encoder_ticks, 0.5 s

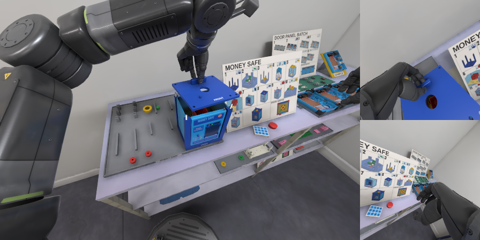R joints 131 71 -92 119 65 -89 64, 498 -352 274, 25 -8 -97, 91 -33 26, 30, tips 15 24 124, 21 69 126, 4 69 125, -12 70 122, -28 72 109. L joints 124 18 -87 88 78 -101 99, 547 38 266, 2 -13 -99, -86 -50 4, 6, tips 17 -35 124, 25 -57 125, 6 -55 124, -10 -43 56, -22 -41 51. Torso joints 189. Base. Head 12 38. Camera 155 15 472, 67 16 -73, 20 -98 -3
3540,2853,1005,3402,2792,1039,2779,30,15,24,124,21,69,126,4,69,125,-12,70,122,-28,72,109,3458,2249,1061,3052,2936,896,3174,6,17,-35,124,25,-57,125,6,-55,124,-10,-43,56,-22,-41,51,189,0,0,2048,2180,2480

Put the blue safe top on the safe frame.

3540,2854,1005,3402,2792,1039,2778,30,15,24,124,21,70,126,4,69,125,-12,70,122,-28,72,109,3436,2302,1086,3106,2922,962,3115,0,20,-59,114,21,-44,120,6,-47,120,-11,-43,56,-22,-41,51,189,0,0,2048,2179,2480
